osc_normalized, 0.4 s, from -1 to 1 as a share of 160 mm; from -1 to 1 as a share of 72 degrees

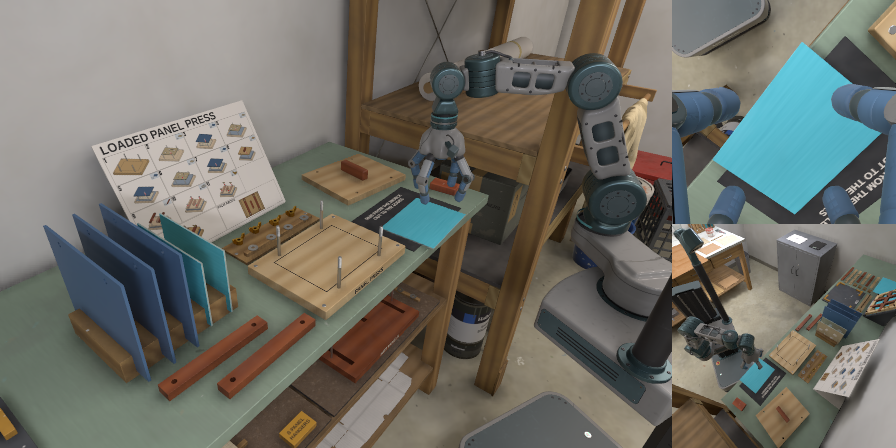R 468 233 130, -7 -4 -100, 94 32 -8, 94, tips 0 -55 157, 58 0 158, 0 58 158, -58 0 158. Base. Camera -296 941 666, 74 -41 -54, -47 -88 2

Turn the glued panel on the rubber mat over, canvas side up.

[0.506, 0.066, -0.292, -0.044, 0.007, -0.424, 0.02, 0.000, 0.011, -0.006, -0.035, 0.000, -0.006, 0.000, -0.035, -0.006, 0.035, 0.000, -0.006, 0.000, 0.000, 0.000]
